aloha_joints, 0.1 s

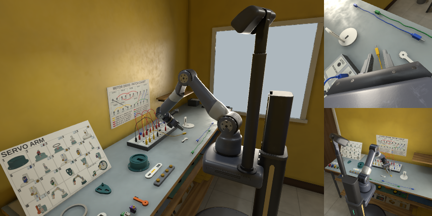R joints 6 53 83 -41 77 -39, 448 -183 62, -43 -60 -68, -82 57 1, 30. Torso joints 525. Base. Camera -106 1036 606, 49 -83 -27, -87 -50 -3
[0.102, 0.920, 1.447, -0.718, 1.340, -0.686, 0.27, 0.525, 0.000, 0.000, 0.000]

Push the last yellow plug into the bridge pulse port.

[0.096, 0.964, 1.475, -0.820, 1.312, -0.644, 0.27, 0.525, 0.000, 0.000, 0.000]
